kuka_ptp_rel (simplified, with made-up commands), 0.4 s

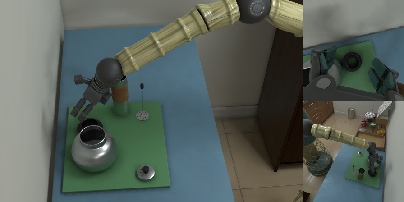R joints 113 -3 29 50 128 50 60, 1080 -25 151, 45 -15 -88, -35 -94 -2, 96. Torso joints 639. Camera 740 1063 1317, 7 -70 -71, -99 -10 0

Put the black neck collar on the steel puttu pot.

PTP_REL {A1 -6.18, A2 -2.46, A3 -0.83, A4 -10.98, A5 3.65, A6 9.73, A7 8.04}
